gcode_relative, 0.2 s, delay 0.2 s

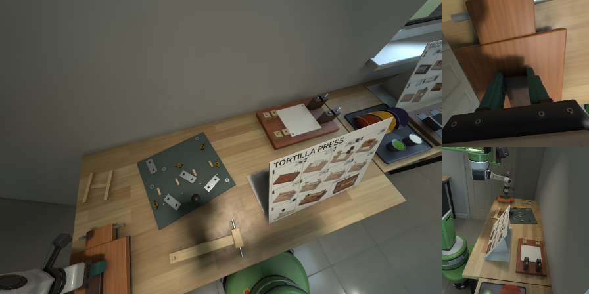R 493 579 58, 0 0 -100, 1 -100 0, 40. Base. Head -17 63. Camera 503 177 618, 43 -13 -89, -29 -96 0

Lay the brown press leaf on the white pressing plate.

G91 G1 X14.3 Y-37.8 Z9.5 A-0.1 B0.0 C-17.0 S28.3
